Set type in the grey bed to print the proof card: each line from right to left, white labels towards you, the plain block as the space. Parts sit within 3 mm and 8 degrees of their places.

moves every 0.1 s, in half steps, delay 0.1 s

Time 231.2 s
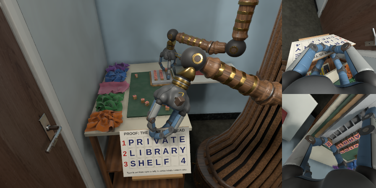C534 R535661575485598515401485497019t500480679i635500667m500519679r360500663e630601505 L501616356450576459440435453004t500512675i511500675m500488676r489499676e633600375

R506500495 Lt495479485
R506500495497500499500 Lt495479485
R502500499493500494500 Lt495479485
R498502505486500489500 Lt495479485
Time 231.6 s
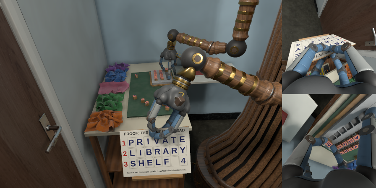C534 R535661574486598514401486497019t500480679i635500667m500519679r360500663e630601504 L502616356450576459440435453004t500512675i511500675m500488676r489499676e633600375

R493506510481500482500 Lt495479485
R492506512481500482500 Lt495479485
R495506509486500489500 Lt495479485
R500504504491500495500 Lt495479485
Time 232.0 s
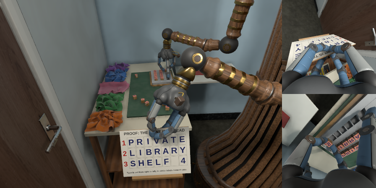C534 R534663576497600502400497498019t500480679i635500667m500519679r360500663e625601519 L501616356450576459439435454004t500512675i511500675m500488676r489499676e633600375

Lt495479485
Lt495479485
R502498499 Lt495479485
Lt495479485
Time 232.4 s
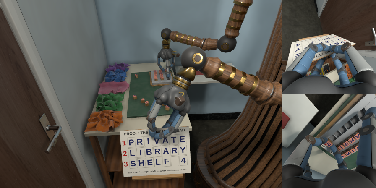C534 R534663576499600499400499498019t500480679i635500667m500519679r360500663e624600523 L502616356450576459440435454004t500512675i511500675m500488676r489499676e633600374

Ri504500497m500499500 Lt495479485
Rt500501500i501500499m500499500 Lt495479485
Rt500499500i501500500m500501500 Lt495479485
Rt500498500m500501500 Lt495479485
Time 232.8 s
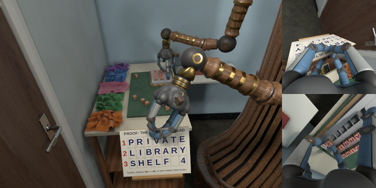C534 R534663576499600499400499498020t500480679i634500667m500519679r360500663e624600523 L501616356450576459440435454004t500512675i511500675m500488676r489499676e633600375

Rt500497500i501500499m500502500 Lt495479485
Rt500497500i499500501m500503500 Lt495479485
Rt500498500i501500500 Lt495479485
Rm500503500 Lt495479485
